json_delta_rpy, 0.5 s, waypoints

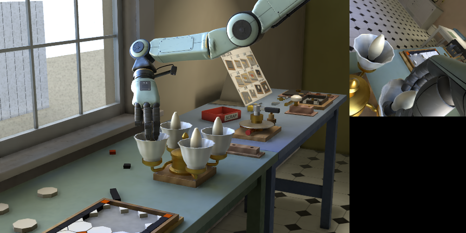R 637 -169 956, 0 0 -100, 3 100 0, 35, tips 19 29 149, 31 83 150, 8 84 149, -13 48 80. Base. Camera 712 1388 1377, -9 -97 -23, -100 10 0

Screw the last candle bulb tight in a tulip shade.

{"arm": {"position": {"x": -0.4, "y": 0.6, "z": 0.0}, "rotation": {"roll": 0.0, "pitch": 0.1, "yaw": -0.6}, "grip": 0.23, "thumb": {"thumb_x": 0.0, "thumb_y": 6.0, "thumb_z": 0.0}, "index": {"index_x": 0.0, "index_y": -6.0, "index_z": 0.0}, "middle": {"middle_x": 0.0, "middle_y": -4.0, "middle_z": 1.0}, "ring": {"ring_x": -0.1, "ring_y": 0.4, "ring_z": -0.8}}, "base": {"forward": 0.1, "left": 0.0, "turn_left": 0.0}}
